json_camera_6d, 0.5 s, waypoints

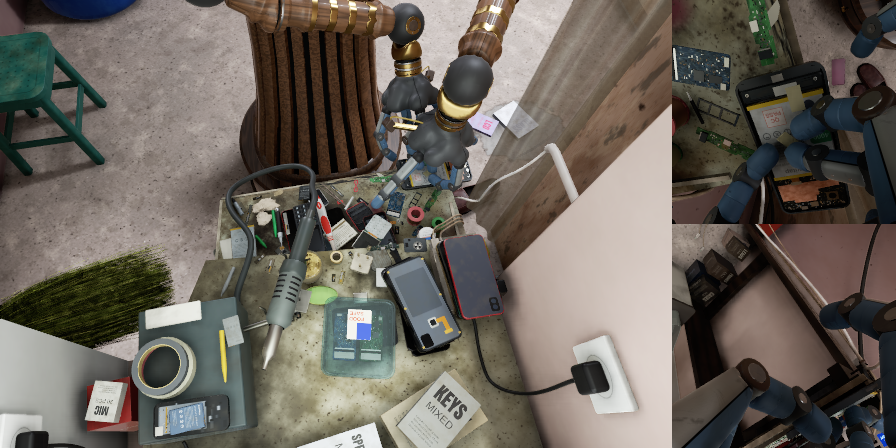R 189 -180 1134, 16 85 50, 20 47 -86, 58, tips 0 35 123, 55 0 179, 0 112 178, -55 0 179. L 197 -110 1042, -9 47 88, -61 -72 32, 22, tips 0 21 163, 146 0 158, 0 -21 163, -145 0 159. Camera 1721, -1 -40 -92
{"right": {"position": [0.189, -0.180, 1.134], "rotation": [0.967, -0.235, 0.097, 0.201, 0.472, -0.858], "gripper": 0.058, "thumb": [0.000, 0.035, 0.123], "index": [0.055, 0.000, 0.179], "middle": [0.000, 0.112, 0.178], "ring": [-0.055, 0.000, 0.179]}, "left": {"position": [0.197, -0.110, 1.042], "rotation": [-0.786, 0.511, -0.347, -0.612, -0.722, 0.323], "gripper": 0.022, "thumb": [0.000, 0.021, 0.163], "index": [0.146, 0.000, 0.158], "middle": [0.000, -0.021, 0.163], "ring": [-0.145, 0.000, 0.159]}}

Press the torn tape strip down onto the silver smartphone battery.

{"right": {"position": [0.188, -0.180, 1.136], "rotation": [0.968, -0.234, 0.096, 0.203, 0.490, -0.848], "gripper": 0.043, "thumb": [0.000, 0.035, 0.121], "index": [0.055, 0.000, 0.179], "middle": [0.001, 0.099, 0.182], "ring": [-0.054, 0.000, 0.179]}, "left": {"position": [0.192, -0.110, 1.029], "rotation": [-0.790, 0.506, -0.347, -0.607, -0.726, 0.322], "gripper": 0.050, "thumb": [0.000, 0.035, 0.164], "index": [0.146, 0.000, 0.158], "middle": [0.000, -0.035, 0.164], "ring": [-0.146, 0.000, 0.158]}}
